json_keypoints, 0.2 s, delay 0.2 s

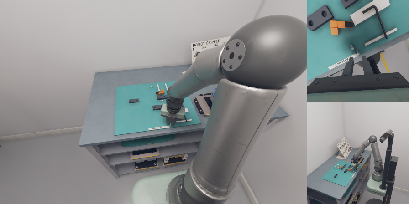R 375 -14 53, -1 0 -100, -39 -92 0, 24. Base. Head -9 49. Camera 9 138 660, 65 -10 -75, -15 -99 0
{"arm": {"points": [375.6, -13.7, 172.6, 383.5, 6.3, 52.5, 366.3, -33.9, 52.6]}, "base": [0.0, 0.0, 0.000], "head": [-0.152, 0.850]}

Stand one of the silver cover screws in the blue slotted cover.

{"arm": {"points": [376.5, -15.1, 148.0, 384.3, 5.0, 28.0, 367.1, -35.2, 28.1]}, "base": [0.0, 0.1, 0.000], "head": [-0.154, 0.849]}
